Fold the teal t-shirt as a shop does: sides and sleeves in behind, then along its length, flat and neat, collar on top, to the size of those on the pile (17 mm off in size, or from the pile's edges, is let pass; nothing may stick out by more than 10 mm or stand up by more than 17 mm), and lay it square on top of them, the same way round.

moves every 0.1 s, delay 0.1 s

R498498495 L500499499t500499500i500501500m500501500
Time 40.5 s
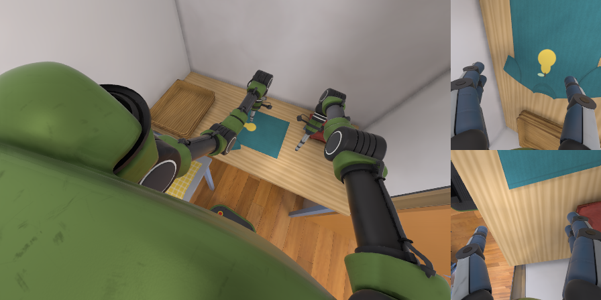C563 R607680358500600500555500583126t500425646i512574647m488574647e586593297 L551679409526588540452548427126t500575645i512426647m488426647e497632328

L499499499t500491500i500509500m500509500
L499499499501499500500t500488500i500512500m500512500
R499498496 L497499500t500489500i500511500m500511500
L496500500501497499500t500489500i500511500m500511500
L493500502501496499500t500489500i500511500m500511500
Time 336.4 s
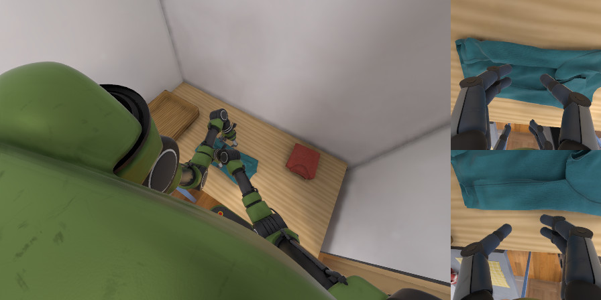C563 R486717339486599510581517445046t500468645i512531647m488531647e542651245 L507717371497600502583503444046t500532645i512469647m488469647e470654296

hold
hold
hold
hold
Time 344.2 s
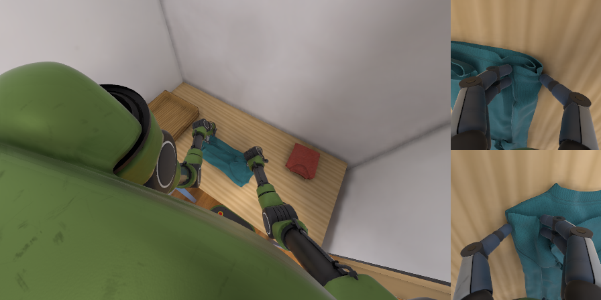C563 R548737349500600500444500417046t500468645i512531647m488531647e549648255 L477737395500600500556500583046t500532645i512469646m488469647e463654299

L500503498
R500501499 L500503498500500499500
Li500500501
hold
Lm500501500
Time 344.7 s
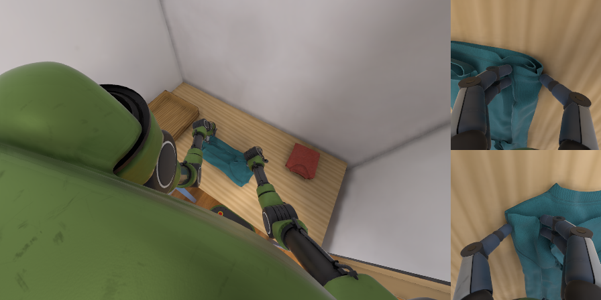C563 R548737349500600500444500417046t500468645i512531647m488531646e549647256 L477738396500600500556501583046t500532645i512469646m488469647e463654299

hold
Rt500505500i500495500m500495500 Lt500495500i500504501m500505500
R500501499
Rt500505500i500495500 L501502498t500495500m500505500
R500502500t500505500i500495500m500495500 Lt500495500i500505500m500505500
Rt500505500i500495500 Lt500495500m500505500
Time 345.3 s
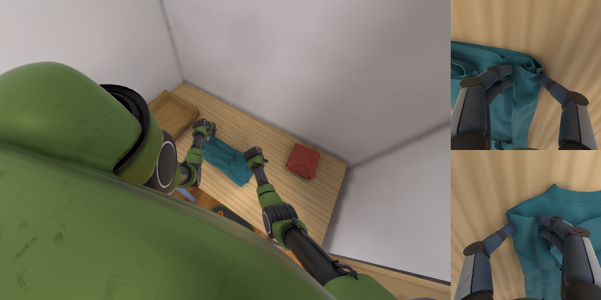C563 R548737349500600500444500417038t500472645i512527646m488528646e549647256 L477738396499600500556501583039t500528645i512471646m488473647e463654300

R501501500500500500500t500505500i500495500m500496500 Lt500495500i500505500m500505500
R501501499t500505500i500495500m500496500 Lt500495500m500505500
Rt500505500i500495500 L500503498t500495500i500504501m500505500
Rt500505500i500495500m500496501 Lt500495500i500504501m500505500
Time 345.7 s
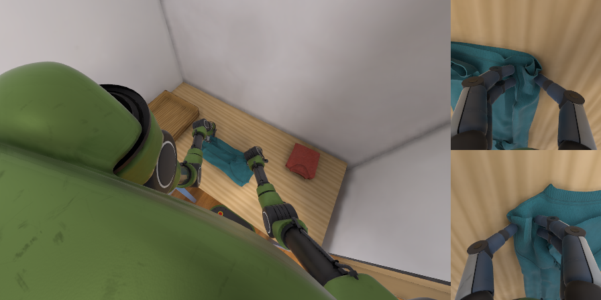C563 R548737349499600500444499417028t500478645i512522647m488525646e549647256 L477738396500600500556500583029t500522645i512474646m488477647e464654299

R500502499t500505500i500495500 Lt500495500m500505500
Rt500505500i500495500m500496501 Lt500495500i500504501m500506500
Rt500505500i500495500m500495500 L501502499t500495500i500504500
R501502499t500505500i500495500 L501503499t500495500i500504500m500506499
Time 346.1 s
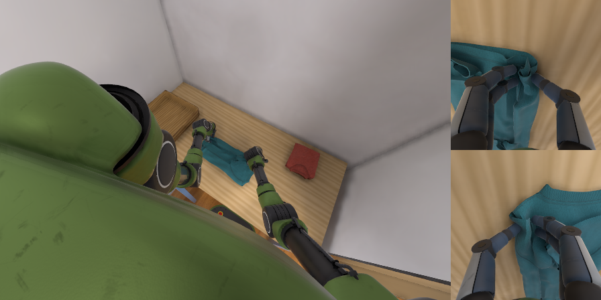C563 R548737349499600500444500417018t500484645i512517647m488521646e549647257 L477738396500600500556500583020t500516645i512477646m488481647e463654300

Rt500505500i500494500m500496500 Lt500495500i500504500m500507499
Rt500505500i500494500m500496501 Lt500494500
Rt500505500i500494500 Lt500494500i500504501m500506500
Rt500506499i500493499m500496500 Lt500493500m500506500
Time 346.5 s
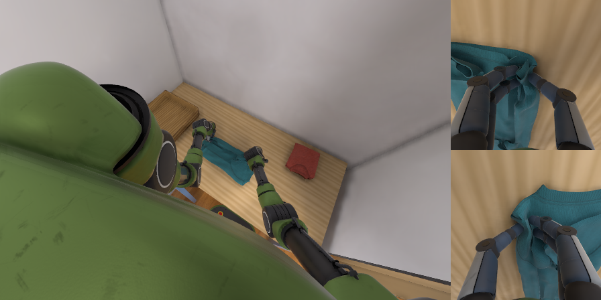C563 R548737349499600500444500417009t500488646i512512647m488517646e549647256 L477738396500600500556500583013t500512646i512480646m488485647e464654300

Rt500507499i500492499m500495500 Lt500493499i500504500m500502499
Rt500502499i500497499m500495500 Lt500497499i500505500m500501499
R501502499m500495500 L500503498i500505500
Rt500505498i500495498m500498499
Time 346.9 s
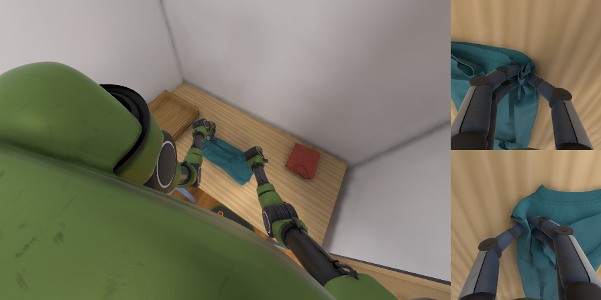C563 R548737350499600500444500417007t500489647i512511648m488515647e549647257 L477737396500600500556500583007t500508647i512483646m488486647e464654300

Rt500514494i500489495m500493497 Li500505500
Rt500522489i500482492m500487494 Lt500494497i500502499m500504498
Rt500526485i500478489m500482492 L501503498t500485493i500509497m500511496
Ri500478490 Lt500478488i500514494m500517493
Rm500483493 Lt500477486i500516493m500519492
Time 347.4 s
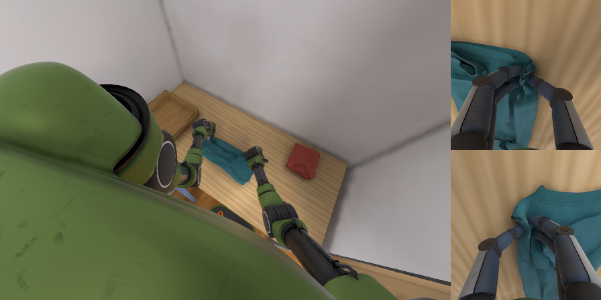C563 R548737349499600500444500417003t500491646i512510647m488513646e549647256 L477738396500600500556500583003t500507645i512486646m488487646e463654299

Lt500479487
L500503497
R500502498 Lt500480488
hold
Li500515494
hold
hold
hold
R500503498
hold
R500502498
L500503498
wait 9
R501500499 L500501498
R501497499 L500498498
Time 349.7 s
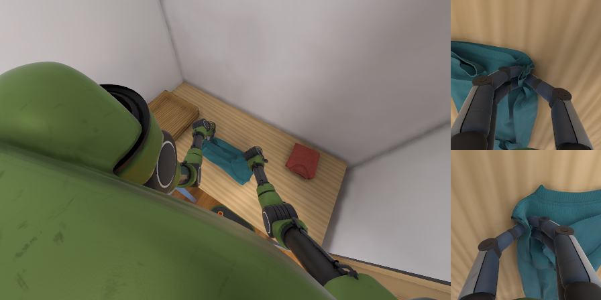C563 R548737349500600500444500417003t500492645i512510647m488513646e549647256 L477738396500600500556500583000t500504644i512487645m488487646e463654299

R501493499 L500494498
R501487499501500499500 L501488498
R501481499 L501481499501500499500
R501475498 L501474500
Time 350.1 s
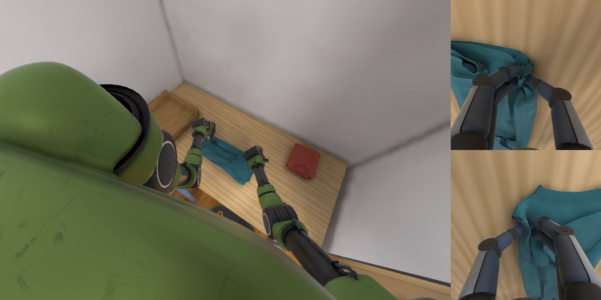C563 R548735349500600500444500417003t500492645i512510647m488513646e549648254 L477735395500600500556500583000t500504644i512487645m488488646e463654297

R502470499502500499500 L501469500502500499500
R502465500 L501465501502500499500
R503463501502500498500 L502462502502500499500
R503460503502500498500 L503460504502500499500
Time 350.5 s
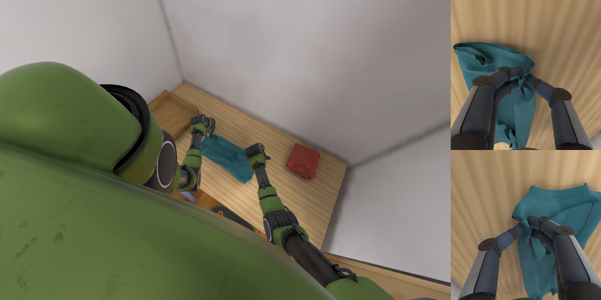C563 R548724349501600502444503417003t500492645i512510647m488513646e549650250 L477725396502600502556497583000t500504644i512487645m488488646e463655295

R504460503502500498500 L503459505502500499500
R505460504502500498500 L504459505502500498500
R505460505503500498500 L505459506502500498500
R506460506503500498500 L506460507503500498500
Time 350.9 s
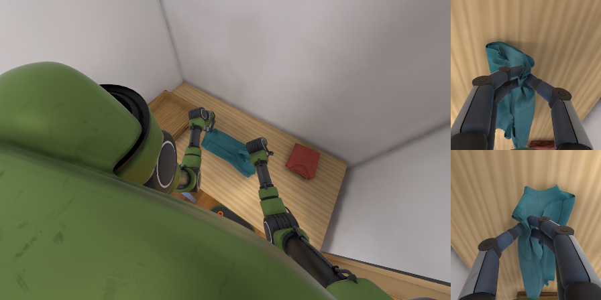C563 R550711351504600505444506418003t500492645i512510647m488513646e550651248 L479711398503600505556494583000t500504644i512487645m488488646e463655294

R506460507503500498500 L506460508503500498500
R507460508503500498500 L507460509503500498500
R507461509503500498500 L507460510503500498500
R508461509503500498500 L508460510503500498500
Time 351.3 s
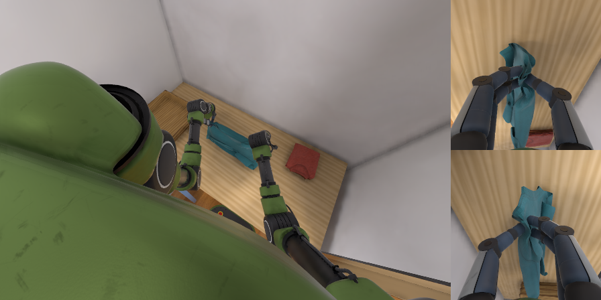C563 R552697354506599509444510418003t500492645i512510647m488513646e550650249 L481697401506599508556490582000t500504644i512487645m488488646e463655296

R508461509503500498500 L508461510503500498500
R508461510504500497500 L508461511504500498500
R508461510504500497500 L508461511504500498500
R509462511503500497500 L509462512504500497500
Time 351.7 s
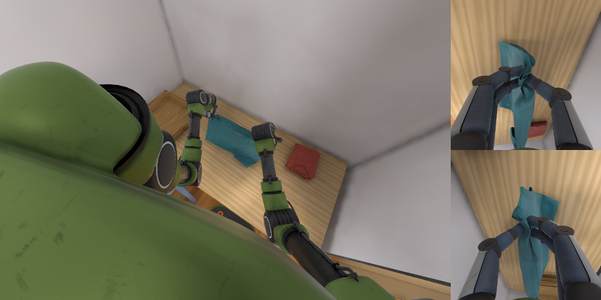C563 R555682358509599513445516418003t500492645i512510647m488513646e550649252 L484682406509599513555485582000t500504644i512487645m488488646e464653301

R510462512503500498500 L510462513
R511464514503500498500 L511464514503500498500
R512466515504500498500 L512465516503500498500
R513467517504500497500 L513467517504500497500
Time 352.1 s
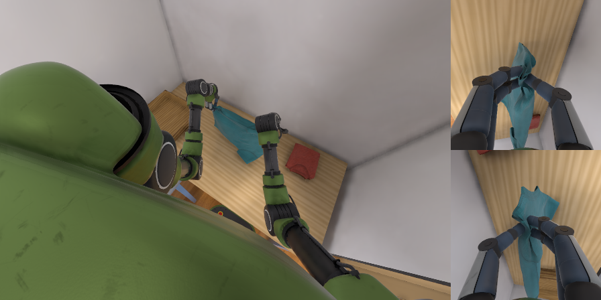C563 R558670363511598516445520419003t500492645i512510647m488513646e550647257 L487671411511598516555481581000t500504644i512487645m488488646e465652306

R514468518504500497500 L514468519504500497500
R515469520504500497500 L515469520504500497500
R515470521504500498500 L516470522504500497500
R516472522504500498500 L516471522504500498500
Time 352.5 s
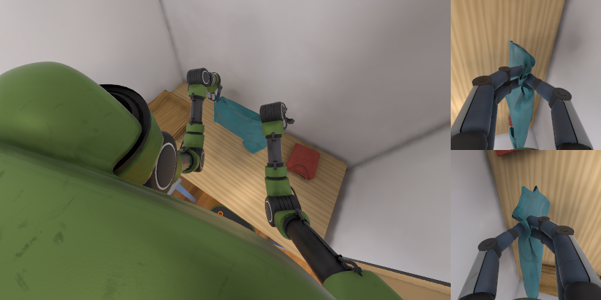C563 R563660370515597520446525420003t500492645i512510647m488513646e551643263 L492660418514597520554475580000t500504644i512487645m488488646e466649314

R516472523504500497500 L517472523504500498500
R516474522504500497500 L516474521504500498500
R515476520504500497500 L515475520504500498500
R513480516504500498500 L512479517504500498500
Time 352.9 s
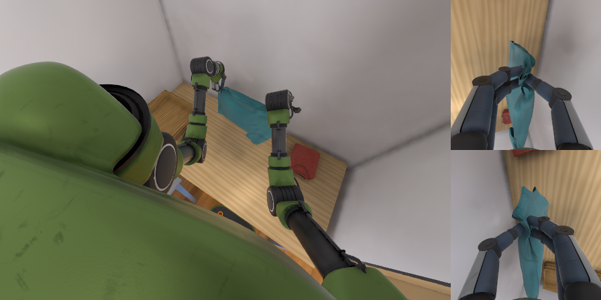C563 R568651378517595524446530421003t500492645i512510647m488512646e552638270 L498651426517596524554471579000t500504644i512487645m488488646e468644322

R510482513 L510482514503500498500
R508486509502500499500 L508486509
R506490506 L506489506502500499500
R504493503 L504493503
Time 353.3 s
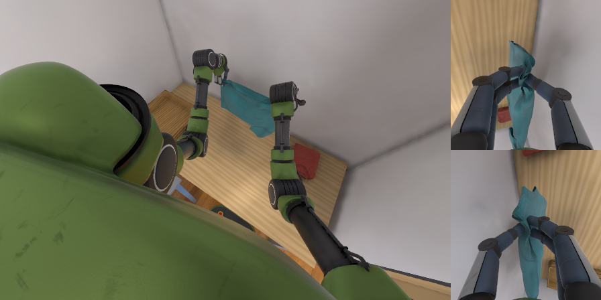C563 R572645383519594527447533422003t500492645i512510647m488512646e553634275 L501645431519595527553467578000t500504644i512487645m488488646e470641327

R502495502501500500500 L502496501
R501497500 L501497500
hold
hold
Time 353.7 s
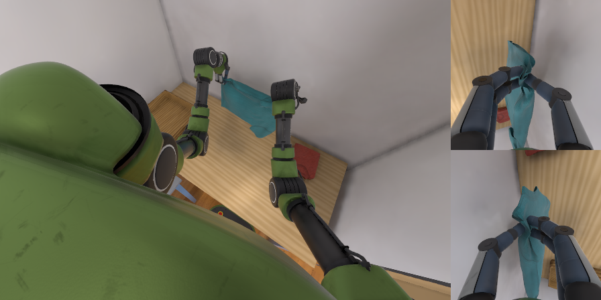C563 R573644384519594528447534422002t500492645i512510647m488512646e553633276 L502644432519594528553466578000t500504644i512487645m488488646e471640328

hold
hold
hold
R501499497
